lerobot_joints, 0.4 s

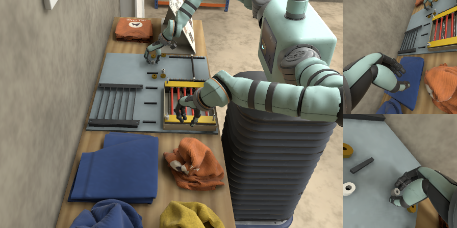R joints 80 76 -113 97 37 -28 97, 515 -376 23, 0 0 -100, 100 -1 0, 24, tips 13 21 104, 20 58 105, 5 57 105. L joints 67 113 -64 128 125 -47 0, 393 325 260, 0 -1 -100, -77 64 -1, 19, tips 12 -23 105, 20 -55 105, 5 -55 105. Torso joints 265. Base. Camera 480 1065 927, -4 -75 -66, -100 1 5
{"right_j1.pos": 79.6, "right_j2.pos": 75.6, "right_j3.pos": -113.4, "right_j4.pos": 97.1, "right_j5.pos": 37.5, "right_j6.pos": -28.0, "right_j7.pos": 96.6, "right_grip.pos": 29, "right_thumb_x.pos": 12.5, "right_thumb_y.pos": 21.3, "right_thumb_z.pos": 104.3, "right_index_x.pos": 19.8, "right_index_y.pos": 57.7, "right_index_z.pos": 104.9, "right_middle_x.pos": 5.2, "right_middle_y.pos": 57.3, "right_middle_z.pos": 105.0, "left_j1.pos": 67.4, "left_j2.pos": 113.2, "left_j3.pos": -64.3, "left_j4.pos": 127.5, "left_j5.pos": 125.1, "left_j6.pos": -46.6, "left_j7.pos": -0.1, "left_grip.pos": 24, "left_thumb_x.pos": 12.5, "left_thumb_y.pos": -23.1, "left_thumb_z.pos": 104.8, "left_index_x.pos": 19.9, "left_index_y.pos": -54.7, "left_index_z.pos": 104.9, "left_middle_x.pos": 5.2, "left_middle_y.pos": -55.3, "left_middle_z.pos": 105.4, "t1.pos": 265.4, "forward.pos": 0.0, "left.pos": 0.0, "turn_left.pos": 0.0}

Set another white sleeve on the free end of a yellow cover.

{"right_j1.pos": 79.5, "right_j2.pos": 75.7, "right_j3.pos": -113.3, "right_j4.pos": 97.2, "right_j5.pos": 37.3, "right_j6.pos": -28.1, "right_j7.pos": 96.7, "right_grip.pos": 17, "right_thumb_x.pos": 12.5, "right_thumb_y.pos": 26.3, "right_thumb_z.pos": 104.4, "right_index_x.pos": 19.8, "right_index_y.pos": 53.7, "right_index_z.pos": 105.0, "right_middle_x.pos": 5.2, "right_middle_y.pos": 51.8, "right_middle_z.pos": 105.0, "left_j1.pos": 67.4, "left_j2.pos": 113.1, "left_j3.pos": -64.3, "left_j4.pos": 127.5, "left_j5.pos": 125.1, "left_j6.pos": -46.7, "left_j7.pos": -0.1, "left_grip.pos": 24, "left_thumb_x.pos": 12.4, "left_thumb_y.pos": -23.2, "left_thumb_z.pos": 104.7, "left_index_x.pos": 19.9, "left_index_y.pos": -54.3, "left_index_z.pos": 104.9, "left_middle_x.pos": 5.2, "left_middle_y.pos": -54.8, "left_middle_z.pos": 105.3, "t1.pos": 265.4, "forward.pos": 0.0, "left.pos": 0.0, "turn_left.pos": 0.0}
